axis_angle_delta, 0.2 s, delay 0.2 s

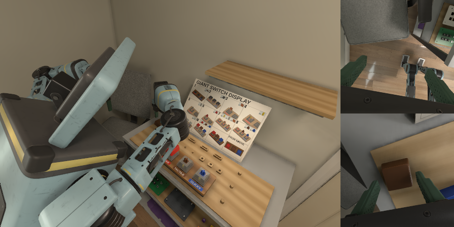R 585 44 54, 0 0 -100, -10 -100 0, 68. L 383 309 122, 0 0 -100, 0 -100 0, 110. Base. Camera 58 -479 658, 61 52 -60, 67 -74 5

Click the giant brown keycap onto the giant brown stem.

right position: 0.0 0.0 -2.5; rotation: -0.04 0.02 1.00 0.4
left position: 0.0 0.0 0.0
base: 0.0 0.0 0.0
